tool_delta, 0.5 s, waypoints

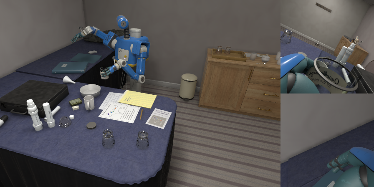R -759 614 2180, -60 59 -54, -55 18 82, 96, tips 15 -12 123, 21 106 124, 4 106 125. L -348 776 1673, -92 37 -10, -10 0 99, 62, tips 15 -9 124, 21 -84 125, 4 -87 125. Base. Camera 1821, 1 51 86, 100 -2 0

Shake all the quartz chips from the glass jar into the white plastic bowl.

R500500499500500500500 L500500499501499499486t502467494i499519499m500511499 B544450537
